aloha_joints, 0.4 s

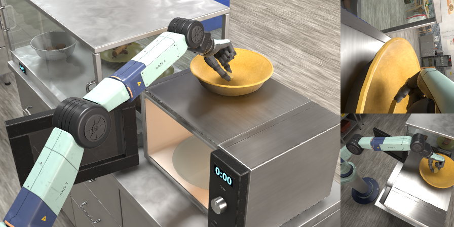R joints 25 51 -12 26 2 54 -39, 720 -425 278, 0 -57 -82, 100 -3 2, 16, tips 14 26 124, 15 69 125, 6 44 68, -10 41 60, -22 40 55. Camera -554 -483 981, 82 15 -56, 17 -99 -2
[0.444, 0.895, -0.201, 0.451, 0.029, 0.938, -0.675, 0.16, 0.014, 0.026, 0.124, 0.015, 0.069, 0.125, 0.006, 0.044, 0.068, -0.010, 0.041, 0.060, -0.022, 0.040, 0.055]

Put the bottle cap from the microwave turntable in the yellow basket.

[0.436, 0.877, -0.203, 0.540, 0.026, 0.867, -0.672, 0.01, 0.015, 0.029, 0.124, 0.016, 0.066, 0.124, 0.006, 0.044, 0.068, -0.010, 0.041, 0.060, -0.021, 0.040, 0.055]
